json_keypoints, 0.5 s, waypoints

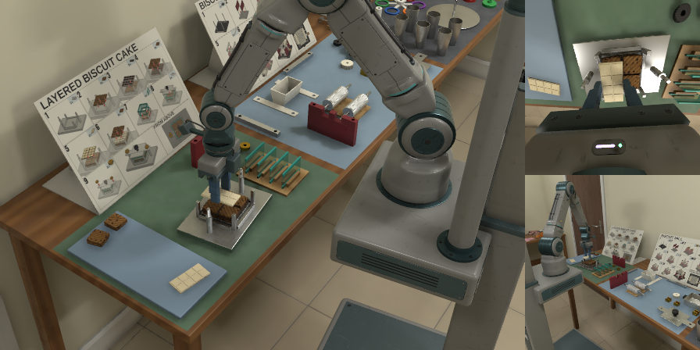R 458 160 896, 0 1 -100, -2 -100 -1, 39. Base. Camera -145 1244 1982, 32 -70 -64, -91 -42 1
{"arm": {"points": [458.0, 159.0, 1015.5, 458.2, 189.2, 895.7, 457.3, 130.1, 895.4]}, "base": [0.0, 0.0, 0.000]}

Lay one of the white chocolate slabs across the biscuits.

{"arm": {"points": [457.5, 158.7, 1005.9, 457.9, 186.4, 886.0, 457.0, 132.2, 885.7]}, "base": [0.1, 0.0, 0.000]}
